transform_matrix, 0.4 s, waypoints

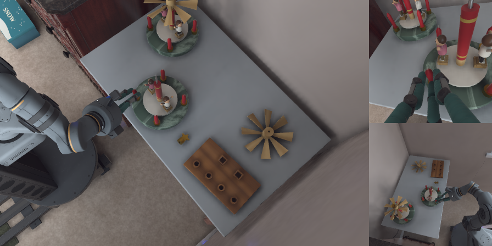R 452 -228 79, 74 26 -62, 58 -72 38, 17. Camera 323 -652 1051, 20 23 -95, 77 -63 0
matrix: 0.348 0.581 0.736 0.452 0.645 -0.718 0.262 -0.228 0.680 0.384 -0.625 0.079; gripper: 0.017

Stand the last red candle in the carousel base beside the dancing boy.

matrix: 0.353 0.585 0.731 0.452 0.648 -0.716 0.260 -0.228 0.675 0.382 -0.631 0.079; gripper: 0.051
